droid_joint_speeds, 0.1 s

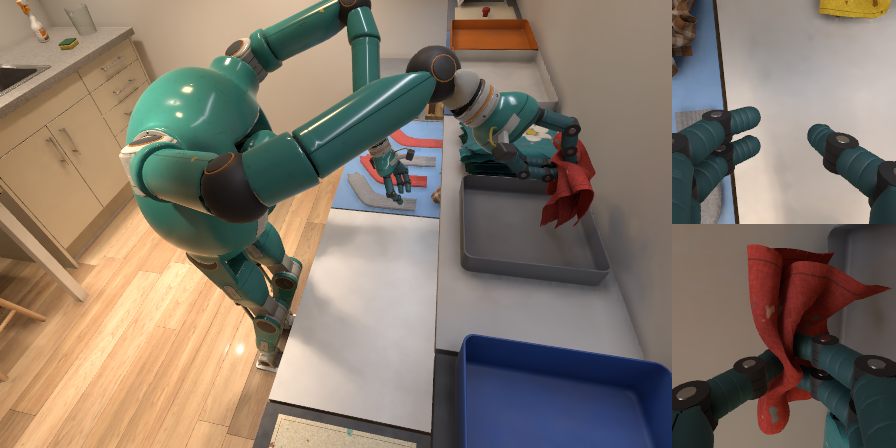R joints 107 57 -71 71 -115 61 45, 729 -228 529, 85 0 -52, -52 0 -85, 0, tips 0 -7 142, 12 7 144, -12 6 144. L joints 117 43 -122 113 -113 43 6, 484 89 165, 42 -7 -91, -16 -99 0, 32, tips 0 25 146, 12 -24 146, -12 -24 147. Torso joints 484. Base. Camera 526 -729 877, -20 67 -71, 97 22 -7

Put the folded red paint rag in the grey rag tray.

[-0.03, -0.02, -0.01, -0.02, -0.03, -0.04, 0.01, 1.00, 0.000, 0.000, 0.000, 0.000, 0.000, 0.000, 0.000, 0.000, 0.000, 0.00, 0.00, 0.00, 0.00, 0.00, 0.00, 0.00, 0.74, 0.000, 0.000, 0.000, 0.000, 0.000, 0.000, 0.000, 0.000, 0.000, 0.000, 0.000, 0.000, 0.00]
